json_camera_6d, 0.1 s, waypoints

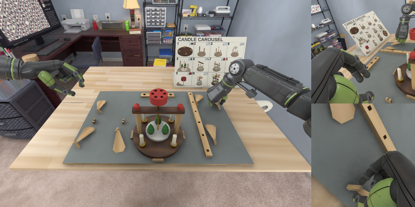R 317 5 679, 41 43 80, -88 42 23, 9, tips 15 30 125, 16 63 125, 6 44 75, -10 40 66, -21 39 60. L -267 -52 447, 56 63 54, -59 76 -28, 23, tips 14 -27 124, 24 -66 125, 6 -66 125, -10 -40 66, -21 -39 60. Base. Head 0 42. Camera 500, 0 -74 -67
{"right": {"position": [0.317, 0.005, 0.679], "rotation": [0.236, 0.801, -0.550, -0.879, 0.418, 0.230], "gripper": 0.009, "thumb": [0.015, 0.030, 0.125], "index": [0.016, 0.063, 0.125], "middle": [0.006, 0.044, 0.075], "ring": [-0.010, 0.040, 0.066], "little": [-0.021, 0.039, 0.060]}, "left": {"position": [-0.267, -0.052, 0.447], "rotation": [0.584, 0.166, -0.794, -0.591, 0.757, -0.277], "gripper": 0.023, "thumb": [0.014, -0.027, 0.124], "index": [0.024, -0.066, 0.125], "middle": [0.006, -0.066, 0.125], "ring": [-0.010, -0.040, 0.066], "little": [-0.021, -0.039, 0.060]}, "base": [0.000, 0.000, 0.000], "head": [0.002, 0.730]}

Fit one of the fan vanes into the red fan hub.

{"right": {"position": [0.317, 0.004, 0.679], "rotation": [0.224, 0.804, -0.551, -0.884, 0.406, 0.233], "gripper": 0.000, "thumb": [0.015, 0.038, 0.125], "index": [0.016, 0.056, 0.125], "middle": [0.006, 0.043, 0.074], "ring": [-0.010, 0.040, 0.066], "little": [-0.021, 0.039, 0.060]}, "left": {"position": [-0.267, -0.052, 0.447], "rotation": [0.591, 0.163, -0.790, -0.587, 0.758, -0.283], "gripper": 0.024, "thumb": [0.015, -0.028, 0.124], "index": [0.024, -0.066, 0.125], "middle": [0.006, -0.066, 0.125], "ring": [-0.010, -0.040, 0.065], "little": [-0.021, -0.040, 0.058]}, "base": [0.000, 0.000, 0.000], "head": [0.008, 0.735]}
